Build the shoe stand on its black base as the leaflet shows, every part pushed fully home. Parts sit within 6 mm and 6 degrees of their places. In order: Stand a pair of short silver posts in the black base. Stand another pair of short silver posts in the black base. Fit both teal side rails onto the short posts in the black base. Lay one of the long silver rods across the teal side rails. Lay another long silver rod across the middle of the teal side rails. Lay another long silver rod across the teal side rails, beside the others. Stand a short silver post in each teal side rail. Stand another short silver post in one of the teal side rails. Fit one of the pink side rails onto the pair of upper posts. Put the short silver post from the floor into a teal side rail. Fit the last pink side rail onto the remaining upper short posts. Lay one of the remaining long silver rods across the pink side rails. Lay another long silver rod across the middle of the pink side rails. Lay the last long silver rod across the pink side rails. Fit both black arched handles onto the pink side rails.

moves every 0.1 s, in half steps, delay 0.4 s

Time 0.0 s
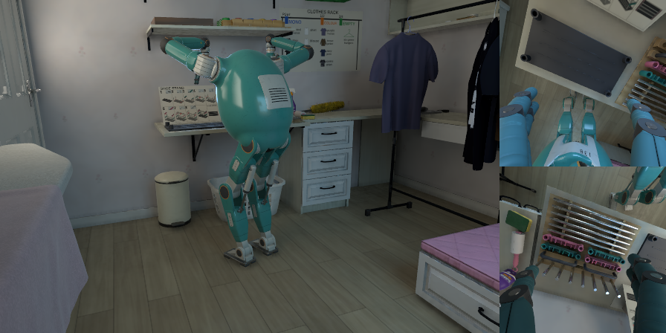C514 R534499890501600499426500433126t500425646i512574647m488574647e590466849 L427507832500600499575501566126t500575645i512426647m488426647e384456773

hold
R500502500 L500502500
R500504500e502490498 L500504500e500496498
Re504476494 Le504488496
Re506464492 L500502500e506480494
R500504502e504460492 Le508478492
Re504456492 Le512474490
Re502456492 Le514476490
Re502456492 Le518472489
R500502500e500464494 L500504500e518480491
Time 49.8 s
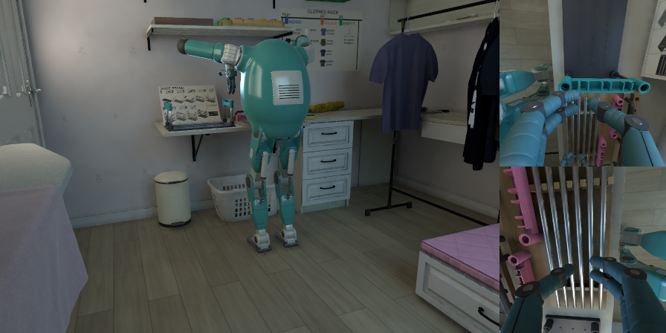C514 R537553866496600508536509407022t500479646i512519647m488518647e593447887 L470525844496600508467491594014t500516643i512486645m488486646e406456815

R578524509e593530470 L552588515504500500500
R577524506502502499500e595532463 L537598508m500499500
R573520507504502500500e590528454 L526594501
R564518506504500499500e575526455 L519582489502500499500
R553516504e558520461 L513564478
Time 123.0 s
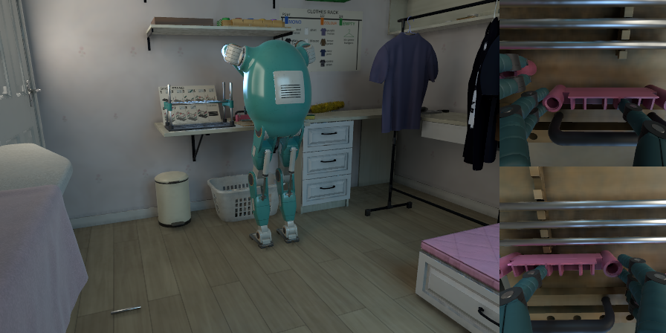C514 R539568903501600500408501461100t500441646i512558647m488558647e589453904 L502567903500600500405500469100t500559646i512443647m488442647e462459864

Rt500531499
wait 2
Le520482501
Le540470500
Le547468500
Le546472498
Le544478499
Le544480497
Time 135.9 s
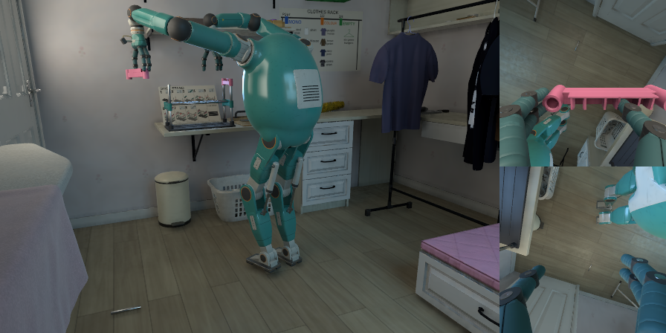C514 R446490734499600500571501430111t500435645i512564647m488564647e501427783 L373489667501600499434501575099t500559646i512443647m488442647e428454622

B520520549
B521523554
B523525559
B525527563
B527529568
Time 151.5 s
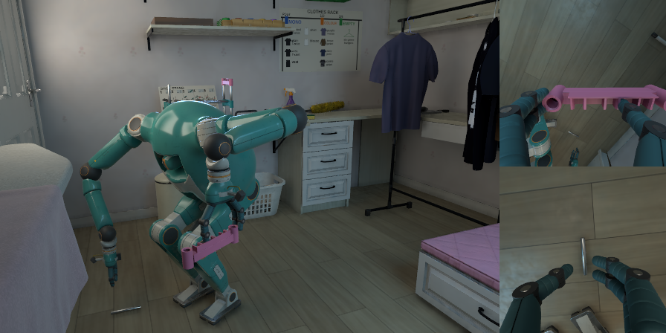C514 R337726610500600499470501595027t500477645i512522647m488522646e312604643 L477603471501600501433501426100t500559646i512443647m488442647e530534521

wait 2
R499504502e501508511 L500504500e496490501
R501518504e506532531 L500518500e487476501
R503534505e511556546 L500534500e477476500
R503548505502500499500e514570547 L498548499e471484501
R501556502e518574540 L499554498e468490498
R500552500e517568531 L501550498500500500500e469496500
R500544500e512560526 L502544501e473502501
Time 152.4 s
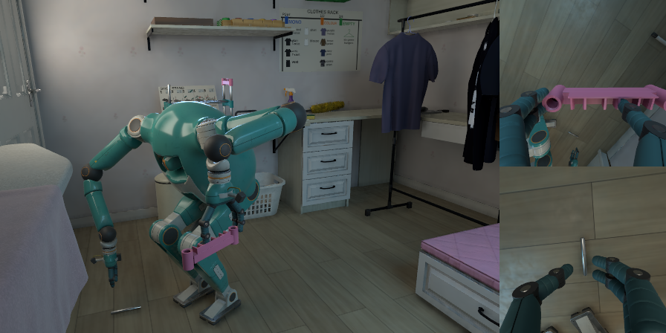C514 R338729611500600499470501595027t500477645i512522647m488522646e313610648 L477606471501600501433502426100t500559646i512443647m488442647e527531522

R500536500e507552522 L502536501e474506504
R498534499e505550522 L500534500e474506506
R496538499499500502500e510554523 L500536500e467502506
R499534498e512554526 L501532502e463498509
R501520498e511544528 L501518502e463492513
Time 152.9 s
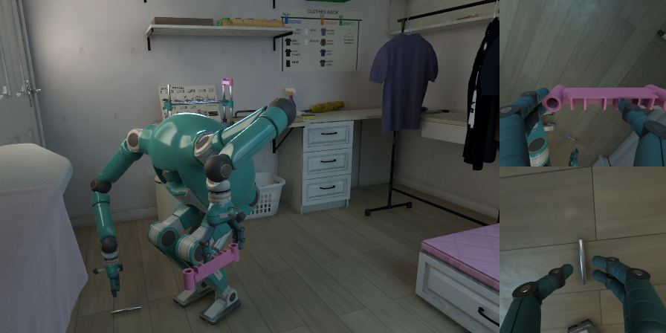C514 R338742611501600501470500595027t500477645i512522647m488522646e317628656 L477620471501600501433502426100t500559646i512443647m488442647e519530522

R499506498e511522521 Le473488509
hold
hold
L500502500500500500500
hold
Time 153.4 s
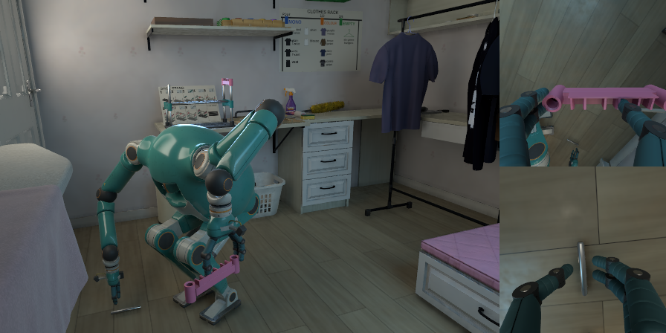C514 R337749611500600500470500595027t500477645i512522647m488522646e319640663 L477627471501600501433502426100t500559646i512443647m488442647e510529524

R500510500500498500500
R502534499500496500500
R503552497500496500500
R503554497
R500546500
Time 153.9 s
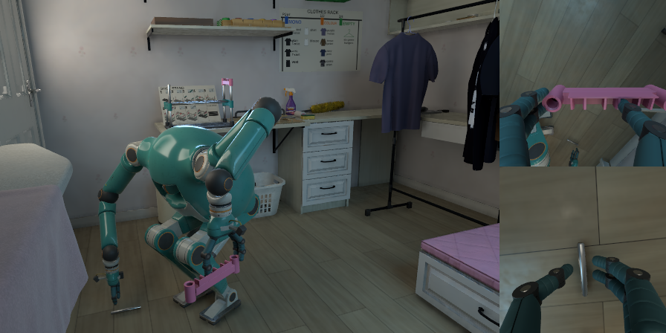C514 R337749610500600500470500595027t500477645i512522647m488522646e320640663 L477627471501600501433501426100t500559646i512443647m488442647e510529524

R500534500
R500524500
R500516500
R500512500
hold
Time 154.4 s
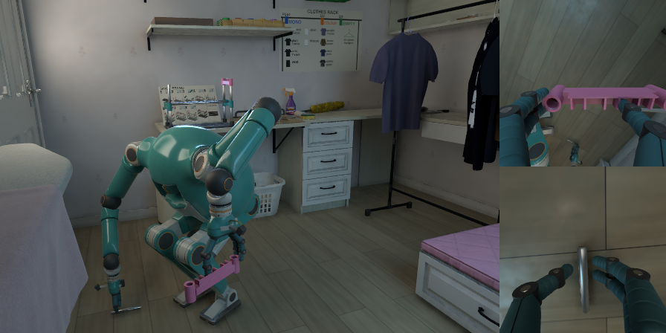C514 R338762610500600500468500595027t500477645i512522647m488522646e325646657 L477627471501600501433502426100t500559646i512443647m488442647e510529524

hold
R500502500t500501501i500498500m500499501
Rt500504500i500495500m500496500
hold
Rt500505500i500495500m500495500
R500502500t500505500i500495500m500495500
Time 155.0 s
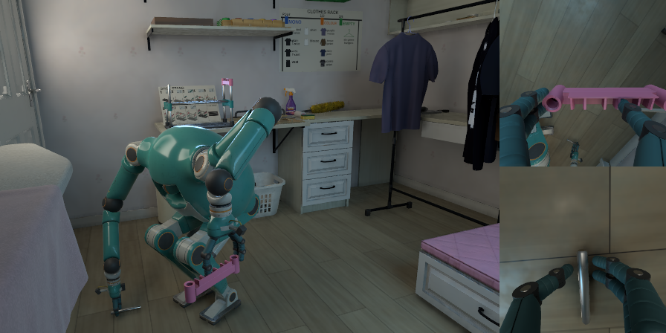C514 R338765610500600500468500595027t500478645i512522647m488522646e327648656 L477627471501600501433501426100t500559646i512443647m488442647e510529524

Ri500495500m500495500
R500502500t500505500i500495500m500494500
Rt500505500i500495500
Rt500500499i500500499m500493500
Rt500499499i500500499m500493499
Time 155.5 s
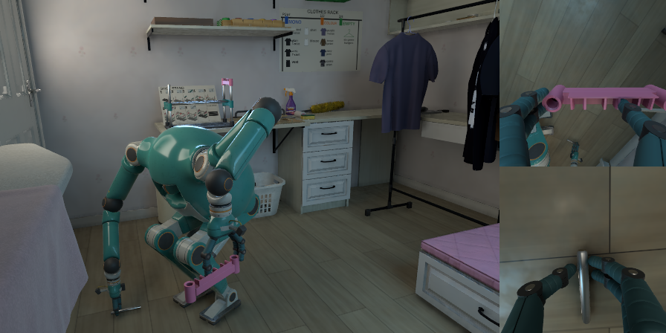C514 R338764610500600500468500595017t500483645i512515647m488520647e327648656 L477627471501600501433502426100t500559646i512443647m488442647e510529524

Rm500493499
hold
Rm500493499
hold
Rm500493499
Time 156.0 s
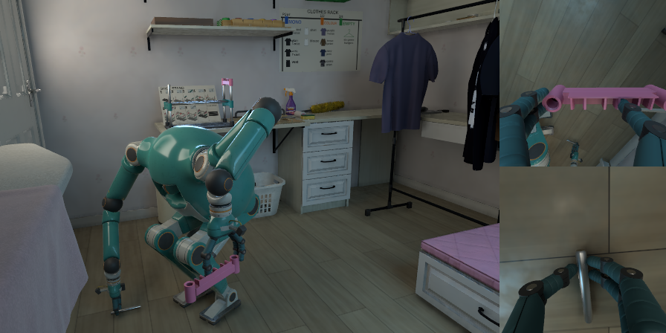C514 R338764610500600500468500595015t500483645i512514646m488516647e326647656 L477627471501600501433502426100t500559646i512443647m488442647e510529524

Rm500497499
Rt500510496i500492497m500490496
Rt500520491i500485494m500482492
Rt500526487i500480491m500478490
hold
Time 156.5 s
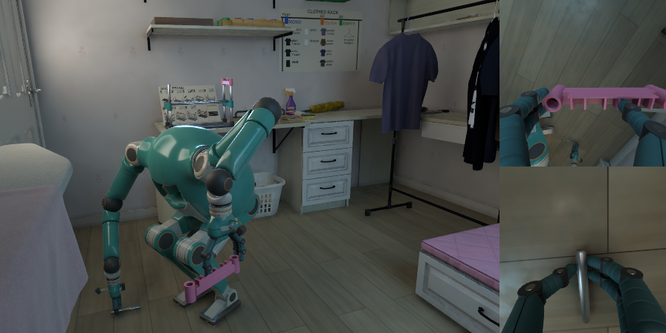C514 R338764610500600501467499595014t500483645i512514646m488514648e326647656 L477627471501600501433501426100t500559646i512443647m488442647e510529524

Rm500479490
hold
R500500500
R500496500 L500496500
R500492500e503490503 L500490500e496484501
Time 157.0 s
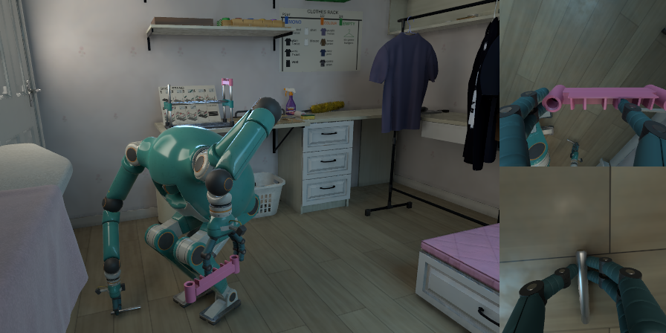C514 R338765610500600500468500595009t500486644i512512646m488512646e327648656 L477627471501600501433502426100t500559646i512443647m488442647e510529524

R498484499e508484502 L500482500e494474500
R498476499e510476503 L502476499e496468501
R500470500e510470503 L500472500498502501500e498466499
R501464498e510464503 L500466500e502460501
R501458498498500499500e510458503 L499458502e502458499
R498454499e509454504 L500452500e504456499
R498448499e507452506 L500448500e504454501
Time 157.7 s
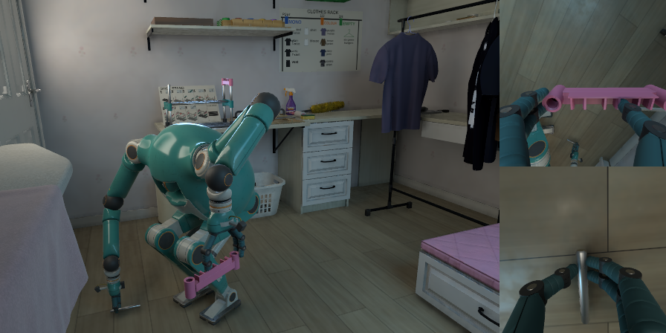C514 R337760610500600500468500595009t500486644i512512646m488512646e328643657 L477622471501600501433501426100t500559646i512443647m488442647e509522524

R500452500e507454504 L500452500e504456501
R500456500e508456500 L500456500e506460500
R500460500e511458499 L500460500e507462498
R500460500e511458499 L500460500e507462498
R500460500e509458498 L500460500e507462498
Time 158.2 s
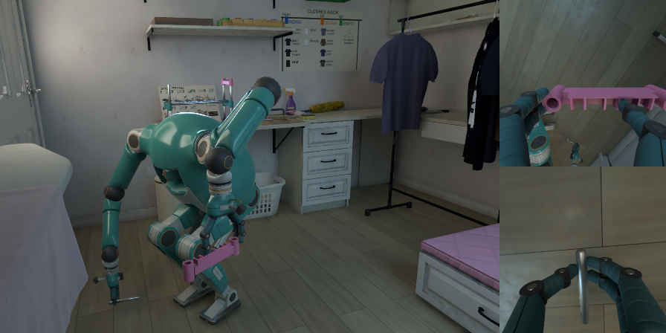C514 R337747609500600499468501595009t500486644i512512646m488512646e330630658 L477610471500600500432500426100t500559646i512443647m488442647e510510524

R500458500e507456498 L500458500e506462500
R500460500e509458496 L500460500e507464498
R500460500e509458498 L500460500e507464498
R500462500e509460498 L498462499e507466498
R499460502e506458500 L500460500e506464500
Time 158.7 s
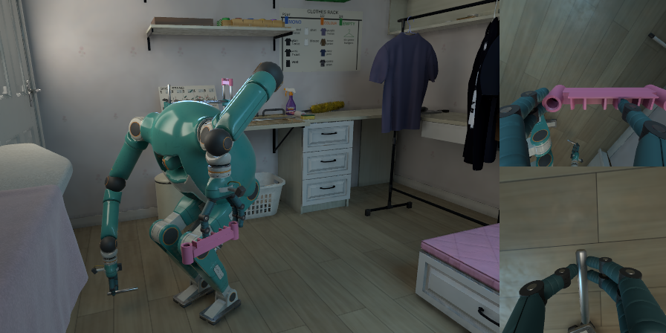C514 R337736609500600499468501595009t500486644i512512646m488512646e333619657 L477598471500600500432500426100t500559646i512443647m488442647e512500524

R500460500e506458500 L500460500e506464500
R500460500e507460498 L500460500e506466500
R500458500e504458501 L500458500e506466500
R500458500e502458501 L500458500e506464502
R500460500e504460499 L500460500e504466499
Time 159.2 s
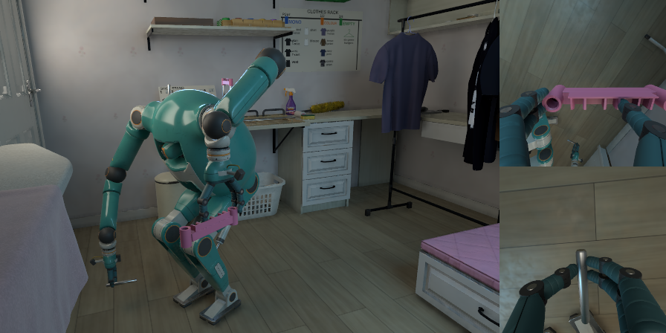C514 R337725609500600499467501595009t500486644i512512646m488512646e335607657 L477587471500600500432500426100t500559646i512443647m488442647e514490523

R500458500e504460501 L501460498e506466500
R501458498e502460501 L501458498e506466500
R500460500e502460501 L500460500e506466502
R500462500e504462501 L500462500e506466500
R500462500e504462499 L498460499e506468500
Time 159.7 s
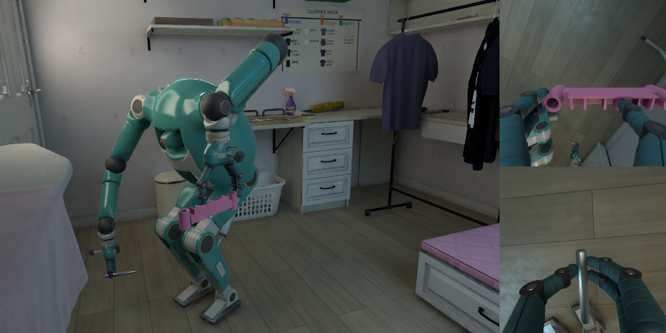C514 R337714609500600499467501595009t500486644i512512646m488512646e336596657 L477576471500600500432500426100t500559646i512443647m488442647e516480523

R500458500e502460501 L498456499e506466502
R498456499499500502500e500458500 L500458500e506466502
R498456499e500458500 L500458500e508466502
R498460499e504460499 L500460500499498502500e508468500
R500460500e504460499 L500458500e508466500
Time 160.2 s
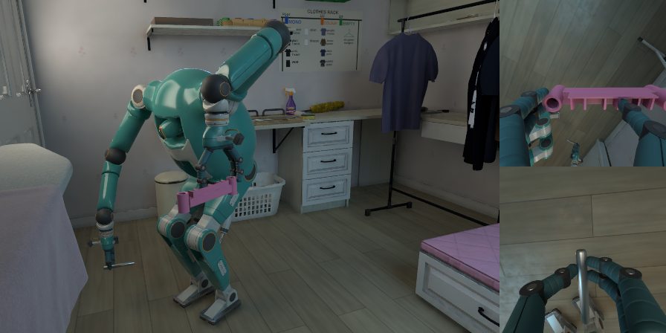C514 R337703609500600499468501595009t500486644i512512646m488512646e337585657 L477565471500600500432500426100t500559646i512443647m488442647e517471524

R500458500e504458499 L500456500500500500500e508468500
R499456498e504456499 L500456500e511470499
R499456498e505456495 L500458500e511470499
R499456498e507454496 L500456500e513470499
R498456499e509454496 L500456500e515474500
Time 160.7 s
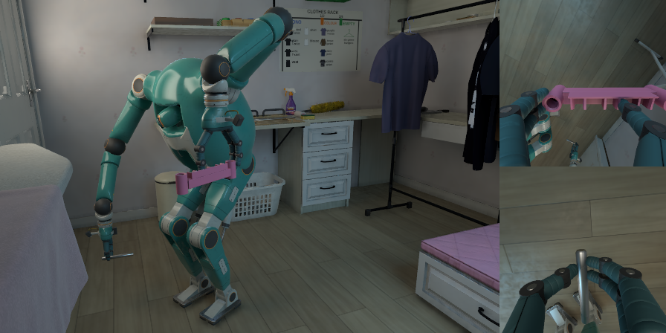C514 R337691609499600499467501595009t500486644i512512646m488512646e337574657 L477553471500600500433500426100t500559646i512443647m488442647e519462524

R500458500e510454494 L500458500e517478498
R500458500e512454495 L500458500e519482499
R501458498e514454493 L500458500e523488498
R500458500e515454491 L500460500e526496496
R502460501e519454491 L500462500e526506496
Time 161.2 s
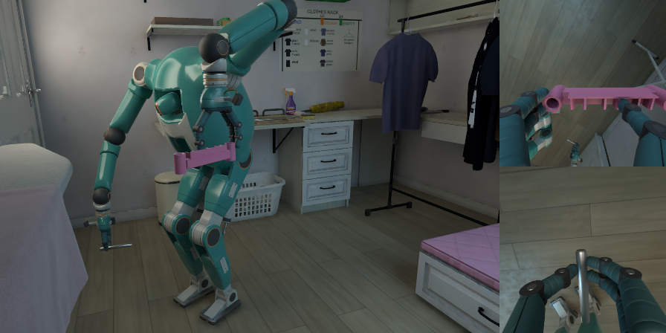C514 R336679608499600499467501595009t500486644i512512646m488512646e339561656 L477541471500600500433500426100t500559646i512443647m488442647e523455523

R501466502e526456486 L502466501e528518495
R503474505e535460478 L501474502e526530494
R503480505e537468479 L498480501e516532494
R505486505e526480486 L500490500e507526496
R508496508502500499500e512490495 L500498500502500499500e501516496
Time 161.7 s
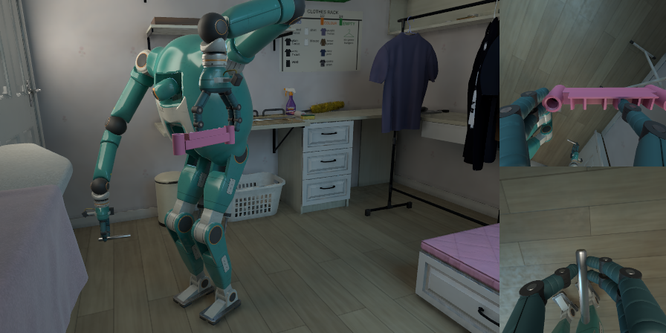C514 R336668608499600499467501595009t500486644i512512646m488512646e344549654 L477530471500600500433500426100t500559646i512443647m488442647e530456522

R504500507502500499500e502498499 L500500500
R502500501 L498498499
Ri500480491m500480491
hold
hold
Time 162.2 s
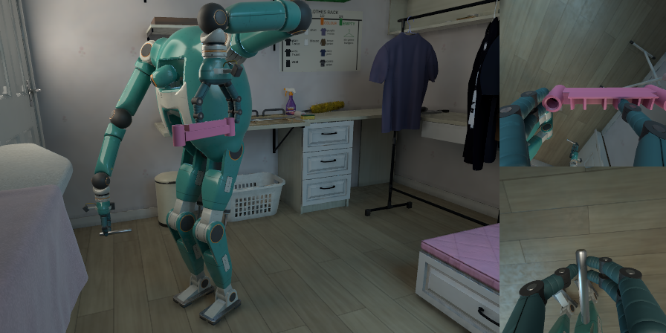C514 R338665610500600500467500594009t500486644i512512646m488512646e351544650 L477528471501600501433502426100t500559646i512443647m488442647e532462520

L500496500
hold
L498494501
L493490504
L488488505
L484486506e495490497
L483482508e494484498
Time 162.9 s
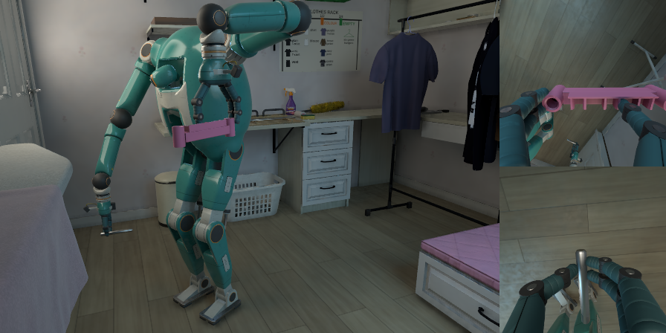C514 R338665610500600500467500595009t500486644i512512646m488512646e351544650 L477527471501600501433501426100t500559646i512443647m488442647e532462520

L481478509499502502500e494486498
L480478513e496490499
L478476515e493490496
L476472514e492482498
L475470516500502500500e490482497
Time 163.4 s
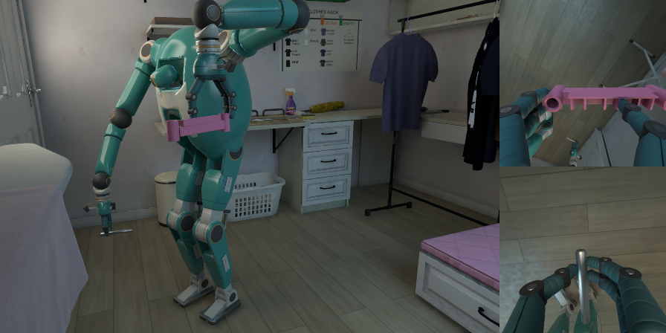C514 R338665610500600500467500595009t500486644i512512646m488512646e350544651 L473523473500600501432501427100t500559646i512443647m488442647e530460520

L476468519e492484498
L478468521e494482500
L480464522499500502500e497480503
L481466524e497482503
L483464525e495482503
